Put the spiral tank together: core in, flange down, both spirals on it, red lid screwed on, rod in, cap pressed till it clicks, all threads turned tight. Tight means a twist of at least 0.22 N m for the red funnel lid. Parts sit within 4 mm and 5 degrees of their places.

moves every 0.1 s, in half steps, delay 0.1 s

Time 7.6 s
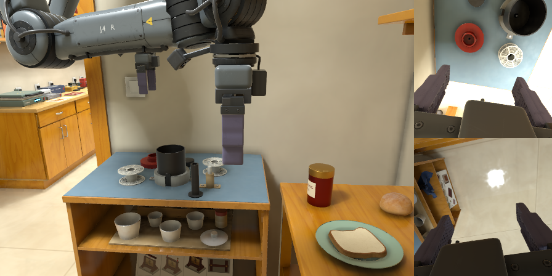C517 R512543364500600500488500401094e429499396 L449541530500600500488500401094e360494548

hold
B500496504
B502486515
B504473529
B506461542
B508452553
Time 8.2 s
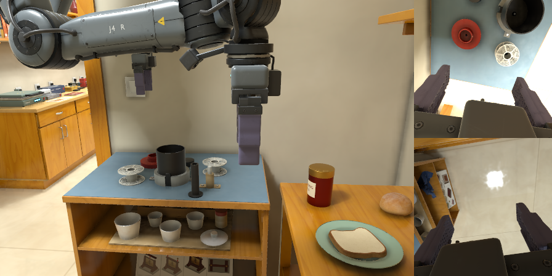C517 R519543364500600500494500400094e433499392 L446541526500600500494500400094e357494540

B510445561
B511440566
B511439567
B510442564
B509448557
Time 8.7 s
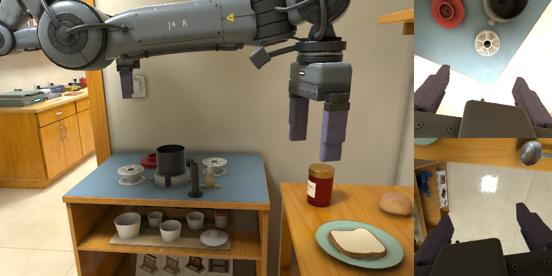C517 R546543366500600500518500402094e455499373 L436541505500600500518500402094e347494500

B508457548
B506467537
B503479524
hold
hold
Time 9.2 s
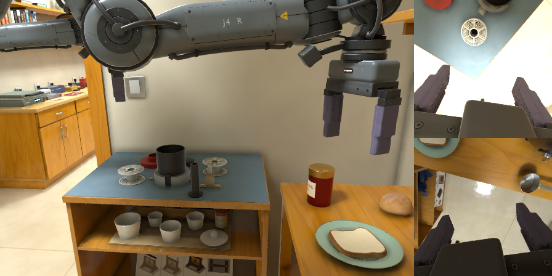C517 R562543371500600500533500405094e473499363 L433541492500600500533500405094e345494471

hold
hold
hold
hold
R500502500
R500510500e500510500 L500510500e500510500
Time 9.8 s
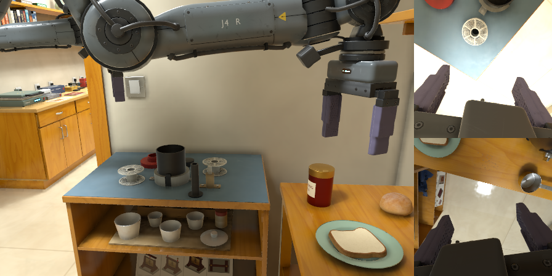C517 R561543371500600500532500405094e473499364 L432541493500600500532500405094e345494471

R500526500e500528500 L500528500e500528500
R500540500e500540500 L500540500e500540500
R500542500e500542500 L500542500e500542500
R500536500e500540498 L500536500e500540500
R500524500e500526498 L500522500e500526500
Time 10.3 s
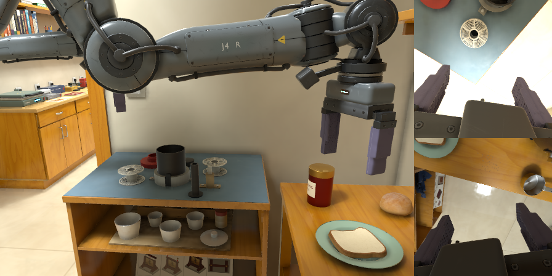C517 R562552371500600500532500405094e473506364 L432550493500600500532500405094e345502471

R500508500 L500508500
hold
hold
hold
hold
L521510492500494500460
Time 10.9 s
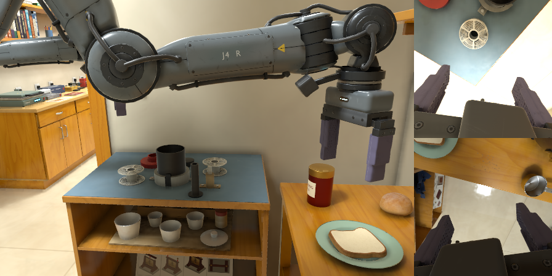C517 R562554371500600500532500405094e473510364 L432552493500600500532500405094e345505471

L546522483500488500460
L569532478500482500460
L584538472500476500500
L592542469500474500500
L592542469498476498465
